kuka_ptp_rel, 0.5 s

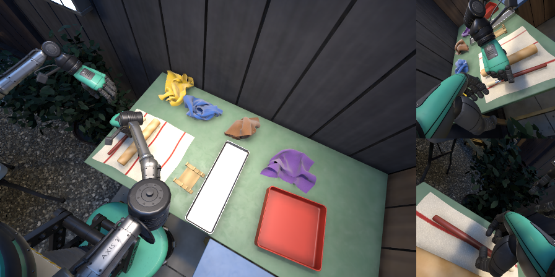R joints 71 10 -91 62 -84 44 138, 506 103 796, 1 0 -100, 11 99 0, 12, tips 18 28 107, 17 66 108, 6 44 74, -10 40 66, -21 39 60. L joints 55 35 -37 66 84 -84 -66, 567 216 900, -1 0 -100, -16 99 0, 46, tips 15 -16 124, 21 -77 125, 4 -77 125, -12 -78 122, -27 -80 109. Torso joints 285. Base. Camera 307 -365 1560, 41 15 -90, 45 -89 5

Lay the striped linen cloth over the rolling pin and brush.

R: PTP_REL {A1 3.75, A2 6.21, A3 -1.86, A4 14.30, A5 -3.96, A6 0.02, A7 10.34}
R: GRIP(12.2)
L: PTP_REL {A1 0.04, A2 -0.04, A3 0.00, A4 -0.13, A5 0.01, A6 -0.01, A7 -0.08}
L: GRIP(45.6)
